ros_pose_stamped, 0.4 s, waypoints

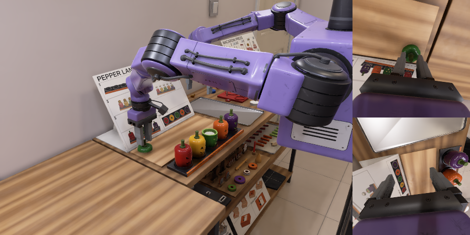R 540 -259 954, 0 0 -100, -99 14 0, 94. L 592 72 853, 0 0 -100, 14 99 -1, 30. Base. Camera 31 760 1341, 48 -77 -42, -86 -52 -2
right_pose: {position: {x: 0.5401, y: -0.2588, z: 0.9536}, orientation: {x: -0.657, y: 0.754, z: 0.001, w: 0.001}}
right_gripper: {position: 0.0940}
left_pose: {position: {x: 0.5921, y: 0.0716, z: 0.8529}, orientation: {x: -0.072, y: -0.997, z: 0.002, w: 0.001}}
left_gripper: {position: 0.0304}
base: {forward: 0.0000, left: 0.0000, turn_left: 0.000}

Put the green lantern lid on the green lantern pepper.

right_pose: {position: {x: 0.5399, y: -0.2588, z: 0.9537}, orientation: {x: -0.656, y: 0.754, z: 0.002, w: 0.002}}
left_pose: {position: {x: 0.5915, y: 0.0716, z: 0.8462}, orientation: {x: -0.069, y: -0.998, z: 0.003, w: 0.001}}
